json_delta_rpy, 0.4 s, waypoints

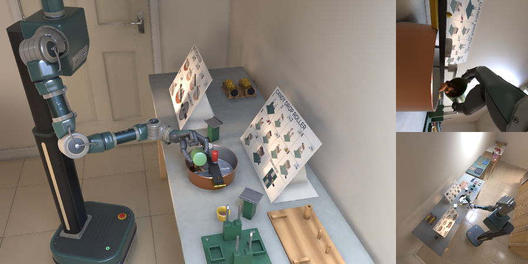R 610 -139 132, 59 -72 -36, 79 45 41, 50, tips 16 12 124, 23 78 125, 6 77 125, -10 42 56, -22 42 51. Base. Camera 812 -1260 1048, -15 80 -58, 98 18 0

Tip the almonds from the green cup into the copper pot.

{"arm": {"position": {"x": -1.5, "y": 6.5, "z": 0.3}, "rotation": {"roll": -9.8, "pitch": 2.6, "yaw": 1.6}, "grip": 0.37, "thumb": {"thumb_x": 0.5, "thumb_y": 18.7, "thumb_z": -2.5}, "index": {"index_x": -0.6, "index_y": -9.0, "index_z": -1.3}, "middle": {"middle_x": 0.5, "middle_y": -8.0, "middle_z": -1.8}, "ring": {"ring_x": -0.2, "ring_y": 0.2, "ring_z": -0.1}, "little": {"little_x": 1.1, "little_y": -1.8, "little_z": 1.4}}, "base": {"forward": 0.4, "left": -0.3, "turn_left": 0.0}}
